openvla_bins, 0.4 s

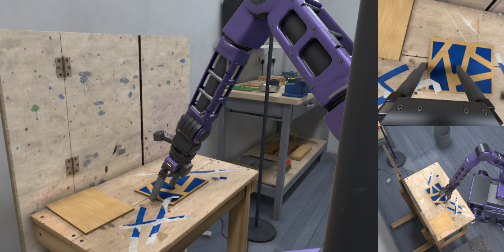R -76 188 895, -37 76 53, 56 -27 78, 80. Camera 436, 1 -96 -26

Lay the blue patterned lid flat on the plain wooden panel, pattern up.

140 124 146 128 128 128 255
